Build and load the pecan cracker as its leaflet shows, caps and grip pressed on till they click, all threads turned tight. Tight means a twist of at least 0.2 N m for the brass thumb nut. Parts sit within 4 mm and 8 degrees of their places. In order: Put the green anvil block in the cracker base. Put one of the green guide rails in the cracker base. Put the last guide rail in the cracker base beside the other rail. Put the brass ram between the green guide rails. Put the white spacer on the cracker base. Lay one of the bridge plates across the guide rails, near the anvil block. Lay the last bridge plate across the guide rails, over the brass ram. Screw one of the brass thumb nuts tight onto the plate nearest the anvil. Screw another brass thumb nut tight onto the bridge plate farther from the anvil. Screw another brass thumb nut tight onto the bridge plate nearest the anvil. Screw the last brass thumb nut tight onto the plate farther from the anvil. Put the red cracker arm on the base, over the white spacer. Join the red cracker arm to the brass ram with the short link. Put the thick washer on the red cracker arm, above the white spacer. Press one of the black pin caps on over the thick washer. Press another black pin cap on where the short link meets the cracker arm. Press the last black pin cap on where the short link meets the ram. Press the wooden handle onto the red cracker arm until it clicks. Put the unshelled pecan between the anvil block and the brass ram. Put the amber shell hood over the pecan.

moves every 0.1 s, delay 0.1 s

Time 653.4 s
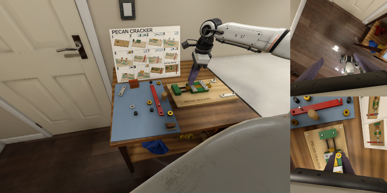C546 R565597374500600500518500598029e608529313 L390565250500600501566499575128e378516177 E471546

hold
hold
R500500500500497500500
R500500500500485500500
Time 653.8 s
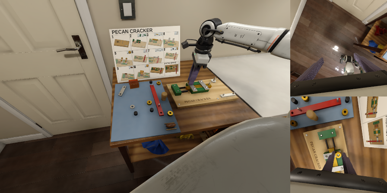C546 R565597375500600500519500598030e608529313 L390565250500600501566499575128e378516177 E471546

R500500500500472500500
R500500500500460500500
R500500500500451500500
R500500500500447500500e501497498
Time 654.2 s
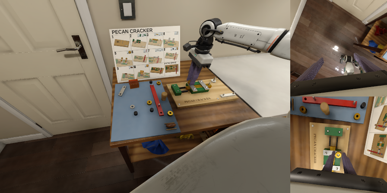C546 R565597375500600500479500598030e608529313 L390565250500600501566499575128e378516177 E471546

R500500500500446500500
R500500500500446500500
R500501500500447500500
R500500500500447500500
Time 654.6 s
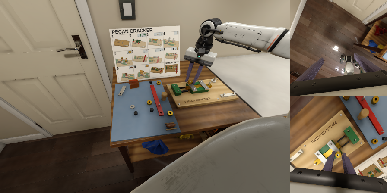C546 R565597375500600500414500551030e608529313 L390565250500600501566499575128e378516177 E471546

R500500500500446500500
R500500500500446501500
R500500500500446500500e500498500
R500500500500447500500
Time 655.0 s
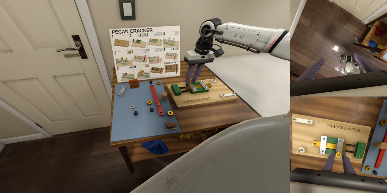C546 R565597375500600500404500471030e608530313 L390565250500600501566499575128e378516177 E471546

R499500500500447500500
R500500500500446500500
R500500500500446500500
R501500500500447500500e501498498
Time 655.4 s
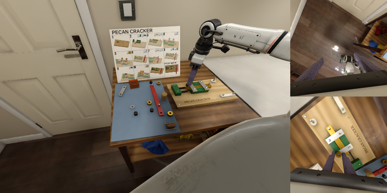C546 R565598375500600500457500410030e608530313 L390565250500600501566499575128e378516177 E471546

R501500500500446500500
R499499500500446500500
R500500499500447500500
R500500500500447500500
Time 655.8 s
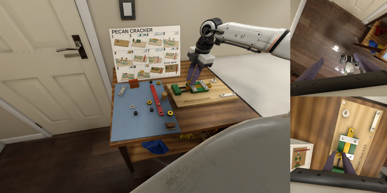C546 R565597375500600500537500407030e608529313 L390565250500600501566499575128e378516177 E471546

R500501500500446499500
R500500500500446499500e498497502
R500500500499448500500
R500500500500456500500
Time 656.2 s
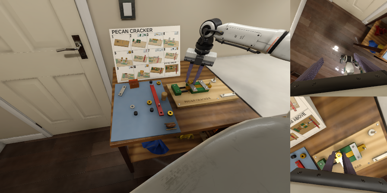C546 R565597374500600500594500465030e608529313 L390565250500600501566499575128e378515177 E471546

R500500500500466500500
R500499500500481500500
R500500500500494500500
hold
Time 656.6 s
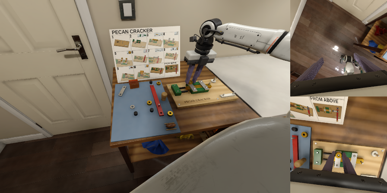C546 R565597375500600500599500516030e608530313 L390565250500600501566499575128e378516177 E471546

R500500500500500500480
hold
hold
hold
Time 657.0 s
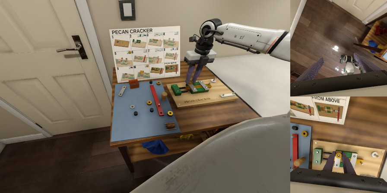C546 R565598375500600500599500517024e608530313 L390565250500600501566499575128e378516177 E471546

hold
hold
R500500500500514500500
R500500500500530500500
R500500500500542500500
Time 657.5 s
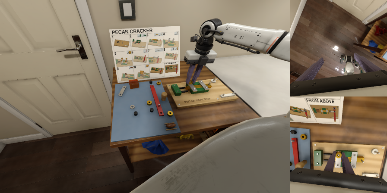C546 R565598375500600500600500501023e608530313 L390565250500600501566499575128e378516177 E471546

R500500500500549500500e500496499
R500500500500552500500
R499500500500554500500
R499501500500554500500
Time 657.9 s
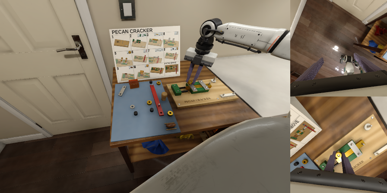C546 R565597375500600500574500432023e608529313 L390565250500600501566499575128e378516177 E471546

R499501500500553500500
R499501500500553500500
R499501501500554500500
R499501501500554501500e499497501
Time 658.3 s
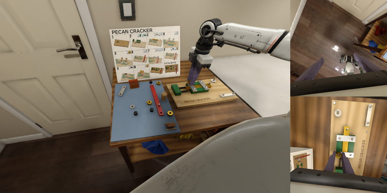C546 R565597374501600500500500400023e608530313 L390565250500600501566499575128e378516177 E471546

R499501501500554501500
R499500502501554500500
R499500502501553500500
R499500502501553500500
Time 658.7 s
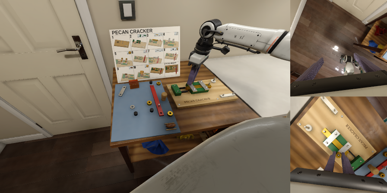C546 R565598374500600499426500433023e608530313 L390565250500600501566499575128e378516177 E471546

R499500502501554500500
R499500502501554500500e500496499
R500500502501554500500
R500500502501554500500
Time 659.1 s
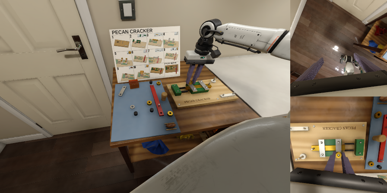C546 R565598374500600500400500509023e608529313 L390565250500600501566499575128e378516177 E471546

R500500502501554500500
R500500502500554500500
R500500502500553500500
R500500502501553500500
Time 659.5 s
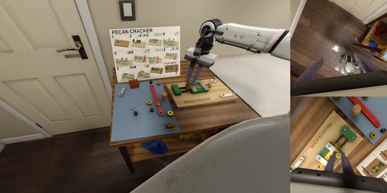C546 R565598374500600499440500580023e608529313 L390565250500600501566499575128e378516177 E471546

R501500502501552499500e500496499
R501500501500545500500
R501500501500535500510
R501500501500519500506
